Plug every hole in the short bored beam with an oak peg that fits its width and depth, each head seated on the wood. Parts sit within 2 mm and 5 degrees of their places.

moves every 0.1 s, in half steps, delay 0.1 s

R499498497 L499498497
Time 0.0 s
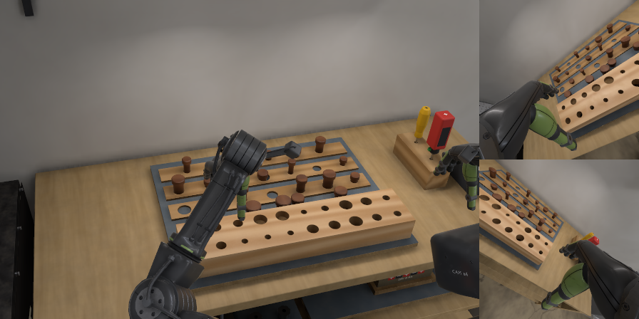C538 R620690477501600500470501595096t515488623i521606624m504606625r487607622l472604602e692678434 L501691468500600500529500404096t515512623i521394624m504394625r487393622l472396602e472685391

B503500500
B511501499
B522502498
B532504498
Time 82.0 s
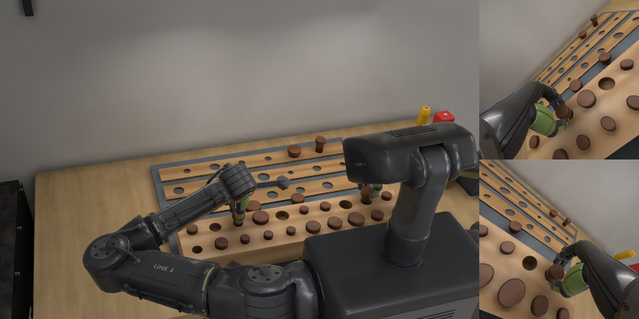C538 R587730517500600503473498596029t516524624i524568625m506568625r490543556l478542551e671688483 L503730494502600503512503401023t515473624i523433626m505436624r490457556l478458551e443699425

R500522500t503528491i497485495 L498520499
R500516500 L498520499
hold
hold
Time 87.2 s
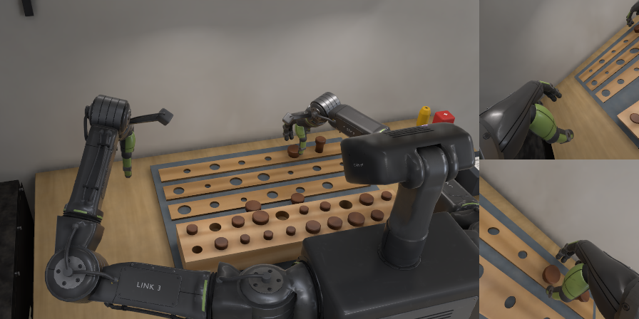C538 R545742584500600503459497591059t515510624i523584625m506584625r490540566l479539559e604691500 L441687492499600504517504401071t515496624i523411625m506410625r490460566l478461559e436681404

hold
hold
hold
R503514497t500507500i500494500m500494500
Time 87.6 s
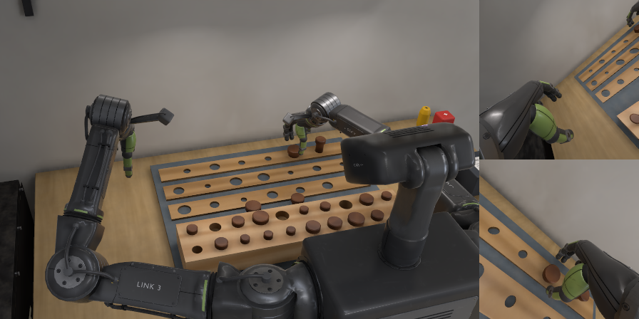C538 R545742584500600503459497591059t515510624i523584625m506584625r490540566l479539559e604691500 L441687492499600504517504401071t515496624i523411625m506410625r490460566l478461559e436681404

R503530497t500513500i500488500m500488500
R503526497t500512500i500488500m500488500
R502508496t500510500m500490500
R502500496t500502500i500499500m500499500
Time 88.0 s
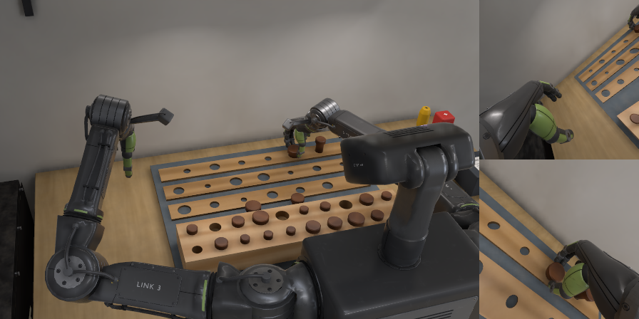C538 R545746584500600503459497591037t515520625i524573626m506572626r490540566l479539559e603694500 L441687492499600504517504401071t515496624i523411625m506410625r490460566l478461559e436681404

Rt501509498i500497499m500498498r500501498l500500498
Rt501515496i499493498m500495497r500500497
R503496497m500494498r500500497l501500497
R502480495t501516497i499490498m500491498r500500497
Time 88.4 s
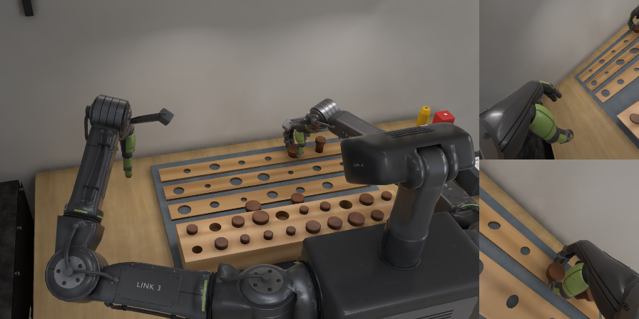C538 R545746584500600503459497591036t515522624i524573625m506573625r490540563l479540557e603694499 L441687492499600504517504401071t515496624i523411625m506410625r490460566l478461559e436681404

R501464487t501515497r500500497l501501498
R497460463500498500500r500500497l500500498
R494464440500496500500t501516496r500500497l500500498
R490468421500494500500
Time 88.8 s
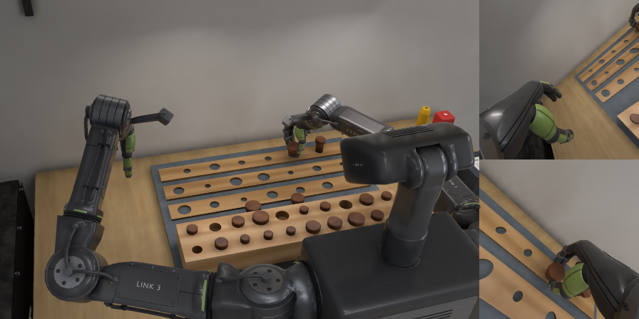C538 R544739575500600503458497591035t515522624i524572625m506572625r490540559l479540554e612691501 L442687492499600504517504401071t515496624i523411625m506410625r490460566l478461559e436681404

R488472406499492502500i499492498r500501497l500501498
R484474396497490501500
R483474393498488499500
R481472392498486499500i499492499r500501499l500501499
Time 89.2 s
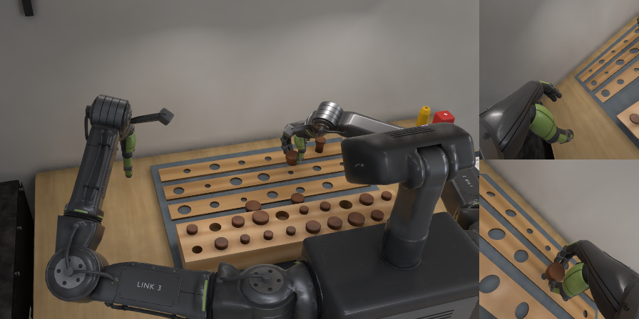C538 R541734556499600503452497588035t515522624i524572625m506572625r490541557l478541552e625690502 L441687492499600504517504401071t515496624i523411625m506410625r490460566l478461559e436681404

R483474393498486499500
R483474393498486499500
R483474393498486499500r500501499l500500499e507500499
R481474392497486501500e500498500
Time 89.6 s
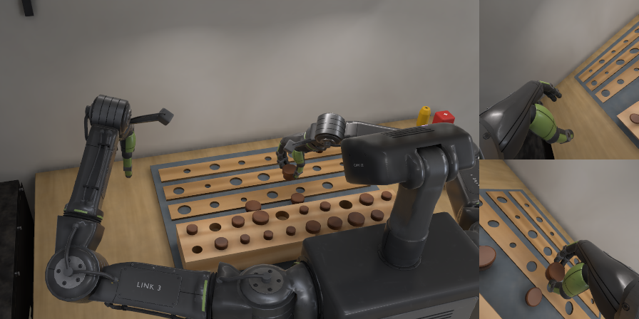C538 R537729533499600503443497582035t515522624i524572625m506572625r490542556l478542551e629688501 L441687492499600504517504401071t515496624i523411625m506410625r490460566l478461559e436681404

R483476393499488502500e493492501
R483476393500488500500e486490502 L503498499500498500500
R483476393498488499500
R483486407498490499500
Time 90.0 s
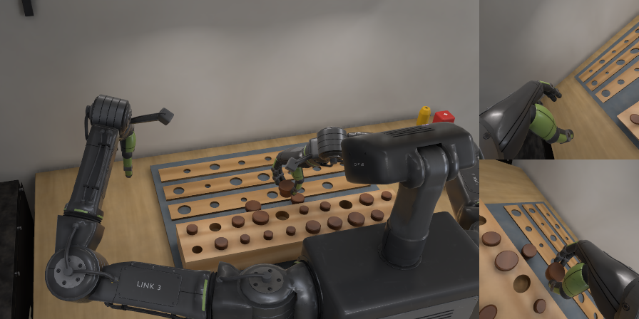C538 R533724508499600503436497576035t515522624i524572625m506572625r490542556l478542551e626686502 L441687492499600504517504402071t515496624i523411625m506410625r490460566l478461559e436681404

R490504434
R496512461
R500508485498498499500
R502502496
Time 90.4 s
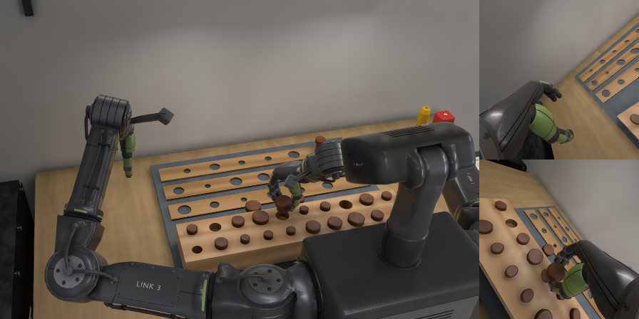C538 R531725501499600502434498575035t515522624i524572625m506572625r490542556l478542551e623687502 L441687492499600504517504402071t515496624i523411625m506410625r490460566l478461559e436681404

hold
hold
hold
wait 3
R502510501501500503500t502519496i498490498m500491498r499501500
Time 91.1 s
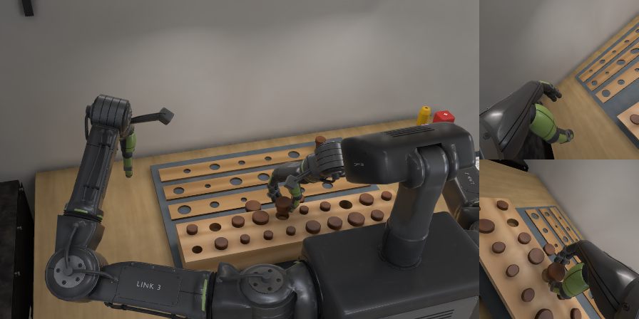C538 R531726501499600502434498575035t515522624i524572625m506572625r490542556l478542551e623687502 L441687492499600504517504402071t515496624i523411625m506410625r490460566l478461559e436681404

R504522502t503526492i498486496m499488496
R504526500501500503500t503527492m499487496
R503520499t503528491i498485496m500486495
R503520499t502528492
